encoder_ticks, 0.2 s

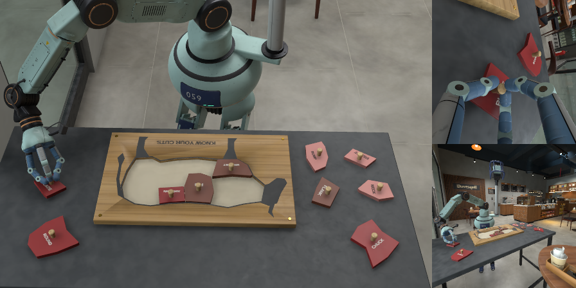R joints 41 58 75 -108 -65 106, 575 -258 28, 58 58 -58, 81 -40 42, 11, tips 0 -17 146, 8 5 143, -11 9 146. Torso joints 265. Base. Camera 1291 498 1194, -63 -23 -74, -34 94 0
2511,2703,2901,824,1306,3256,11,0,-17,146,8,5,143,-11,9,146,265,0,0,2048

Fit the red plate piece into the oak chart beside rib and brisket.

2514,2672,2920,821,1304,3269,0,0,-12,144,7,4,142,-5,2,142,265,0,0,2048
